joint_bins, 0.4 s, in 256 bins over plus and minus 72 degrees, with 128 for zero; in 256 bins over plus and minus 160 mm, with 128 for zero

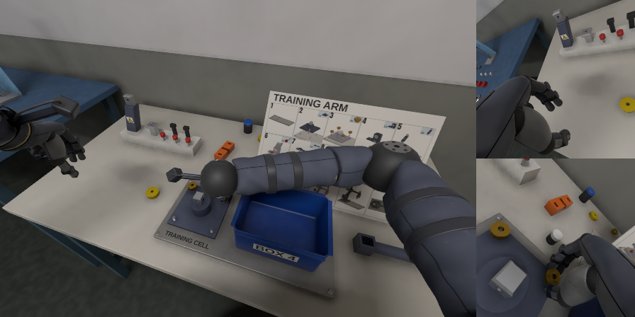R joints 81 10 -94 107 44 -95 103, 477 52 40, 0 0 -100, 100 -10 0, 19, tips 14 29 124, 24 62 126, 6 63 125, -10 43 56, -22 41 51. L joints 129 87 -110 132 69 -88 68, 430 379 203, 0 0 -100, -91 -42 0, 38, tips 15 -20 124, 24 -73 125, 6 -73 125, -10 -40 66, -22 -39 60. Torso joints 569. Base. Head 2 44. Camera 132 3 523, 71 3 -70, 4 -100 0

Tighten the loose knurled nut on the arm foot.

128 128 128 128 128 128 128 64 124 108 134 130 139 131 128 138 131 128 128 128 128 128 128 128 128 128 128 128 128 128 101 128 128 128 128 128 128 128 128 128 128 128 128 128 128 128 128 128 128 128 128 128
